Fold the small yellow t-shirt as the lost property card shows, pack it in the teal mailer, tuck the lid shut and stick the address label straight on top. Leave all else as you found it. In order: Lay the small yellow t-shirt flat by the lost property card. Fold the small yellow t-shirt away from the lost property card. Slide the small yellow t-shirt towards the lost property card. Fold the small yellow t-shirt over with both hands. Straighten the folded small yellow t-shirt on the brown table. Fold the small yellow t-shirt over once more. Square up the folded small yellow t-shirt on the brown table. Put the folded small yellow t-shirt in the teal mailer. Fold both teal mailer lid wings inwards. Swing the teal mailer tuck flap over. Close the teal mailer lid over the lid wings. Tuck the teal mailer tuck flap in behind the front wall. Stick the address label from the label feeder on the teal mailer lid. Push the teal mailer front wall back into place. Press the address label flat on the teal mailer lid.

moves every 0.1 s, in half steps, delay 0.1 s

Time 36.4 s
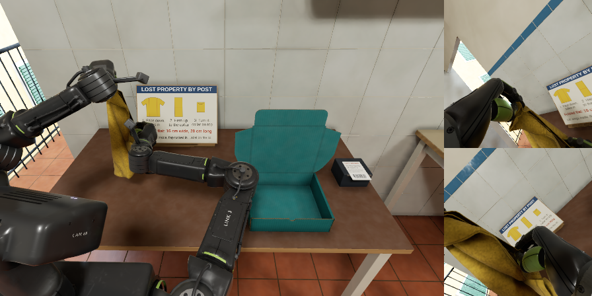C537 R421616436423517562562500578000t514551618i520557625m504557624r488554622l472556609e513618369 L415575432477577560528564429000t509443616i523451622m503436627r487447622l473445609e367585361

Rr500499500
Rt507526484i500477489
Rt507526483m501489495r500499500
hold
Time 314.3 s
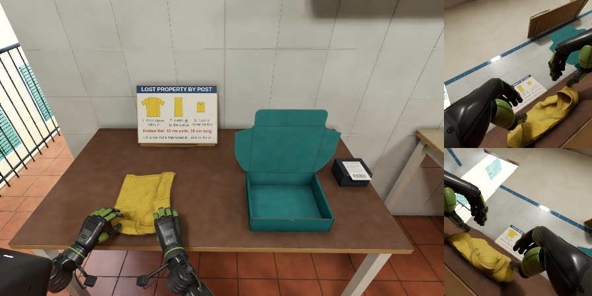C537 R447675380466552578479414548023t515527625i521564625m504565625r487564622l472566609e523696283 L412674380537551578479586454023t515473625i521435625m504435625r487436621l472434609e318682305

R502496496i500502500 Lr500498500
R502498498498500500500r500501500 Lm500499500
L500498500
R500498500
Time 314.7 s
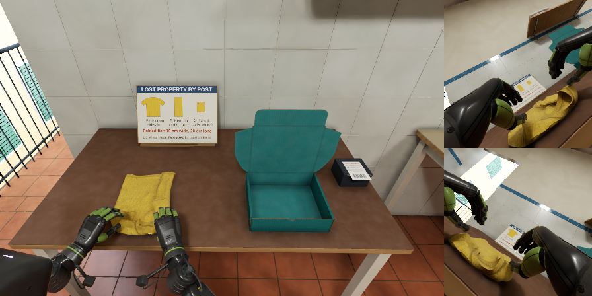C537 R447674379467553578479415549024t515527625i521566625m504566625r487567622l472569609e524695284 L411674379536552577478585453024t515473625i521434625m504433625r487433621l472431609e317681305

hold
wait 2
R502488496496498498500 L498488496494500503500
R505478493491498495500 L493480495489502505500
R511468491485496492500e552448549 L489472493483504508500
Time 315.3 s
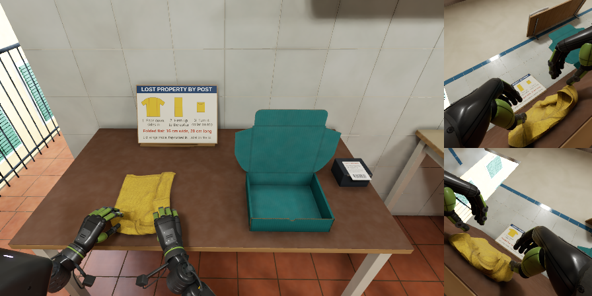C537 R447674379466554577479416550024t515527625i521567625m504566625r487567622l472569609e525694285 L411673379536554576478584451024t515473625i521434625m504433625r487433621l472431609e317680306

R513464492479496490500e557432560 L485466496477504513500
R516462498477496489500e551426563 L484464498475504515500
R517464504475494489500 L484466502475506513500
R519466510475494489500 L483468508475506513500
